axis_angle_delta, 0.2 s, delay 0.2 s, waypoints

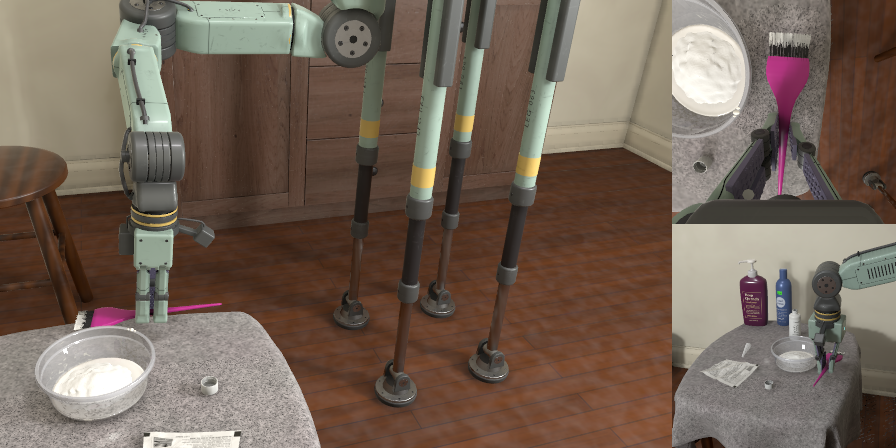R 638 325 452, 10 0 -100, -9 -100 -1, 12. Camera 668 1181 1036, -31 -83 -46, -94 32 5

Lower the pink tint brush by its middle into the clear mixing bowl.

position: 0.6 5.5 5.6; rotation: 0.01 0.95 0.30 6.4; gripper: 0.8
